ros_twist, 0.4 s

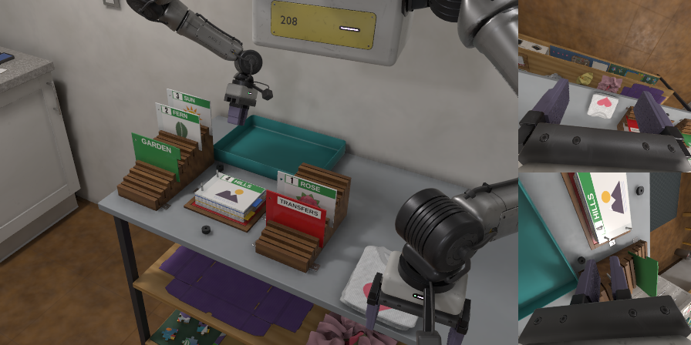R -162 -314 213, 48 -1 -88, 86 -18 47, 18. L 536 289 387, 0 0 -100, 0 -100 0, 94. Base. Camera 1016 275 943, -75 -33 -57, -40 92 0

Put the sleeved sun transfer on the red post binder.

right_twist: {linear: {x: -0.054, y: -0.136, z: 0.024}, angular: {x: 0.00, y: 0.67, z: 0.07}}
right_gripper: {position: 0.018}
left_twist: {linear: {x: 0.000, y: 0.000, z: 0.000}, angular: {x: 0.00, y: 0.00, z: 0.00}}
left_gripper: {position: 0.094}
cmd_vel: {linear: {x: 0.000, y: 0.000}, angular: {z: 0.000}}
